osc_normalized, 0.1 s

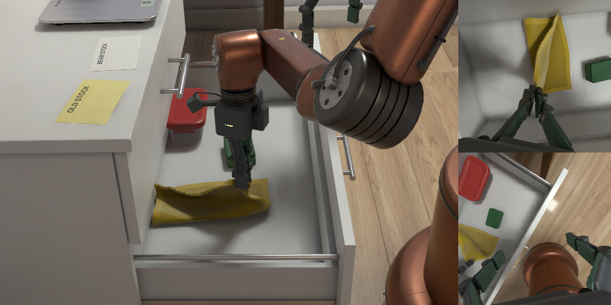R 510 14 273, 0 0 -100, 0 -100 0, 138. L 429 361 113, 1 -2 -100, 41 -91 3, 4. Camera -300 1033 869, 62 -54 -57, -68 -73 -4

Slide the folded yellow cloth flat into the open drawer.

[0.000, 0.000, 0.000, 0.000, 0.000, 0.000, -1.00, 0.025, -0.029, 0.018, -0.002, -0.001, 0.043, 0.94]
